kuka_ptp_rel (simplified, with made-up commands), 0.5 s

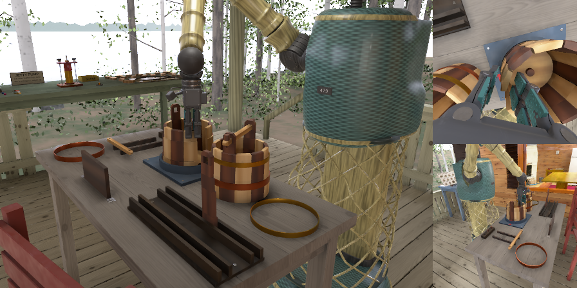R joints 140 27 21 119 -55 -41 80, 648 -207 938, 1 2 -100, -54 -84 -3, 34. Torso joints 623. Base. Camera 1326 687 1271, -63 -71 -32, -75 66 1

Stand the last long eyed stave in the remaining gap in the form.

PTP_REL {A1 3.44, A2 1.62, A3 2.26, A4 -0.62, A5 2.82, A6 -5.26, A7 -3.23}
SET_torso({t1 0.9})
